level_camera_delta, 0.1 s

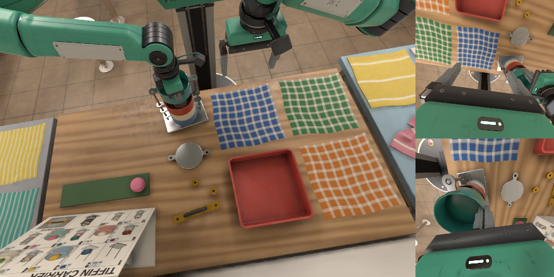R -134 531 358, 1 100 0, 33 0 -95, 2. L 76 385 338, 0 100 0, -99 0 -14, 110. Base. Camera 763, -6 93 36, 100 6 0

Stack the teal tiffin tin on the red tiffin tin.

R500505500500500500498 L500500500500500500500 B500500500
